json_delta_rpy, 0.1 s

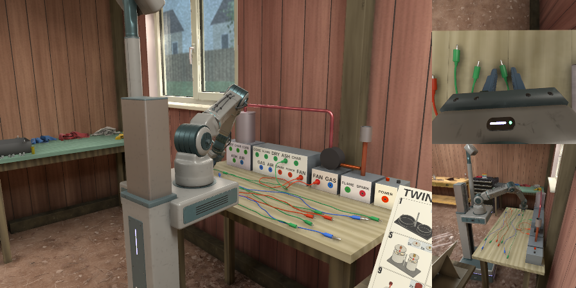R 569 418 15, 2 50 -87, 100 -3 1, 30. Base. Camera -765 -890 522, 71 67 -19, 68 -73 -2

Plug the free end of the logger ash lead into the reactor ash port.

{"arm": {"position": {"x": 0.4, "y": -0.2, "z": -0.4}, "rotation": {"roll": 0.0, "pitch": 0.2, "yaw": 0.0}}}
